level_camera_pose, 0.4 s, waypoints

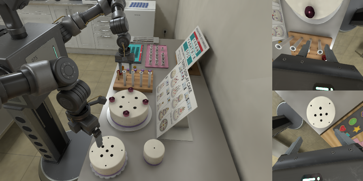R -180 534 350, 0 100 0, 82 0 -58, 110. L -66 594 858, 0 100 0, -99 1 17, 50. Base. Camera 1579, 0 66 75, 100 0 0
R455634338500600500582500442110 L484648464500600500401501517050 B500500500

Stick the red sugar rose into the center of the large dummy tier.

R455634337 L472656499500600500402500517050
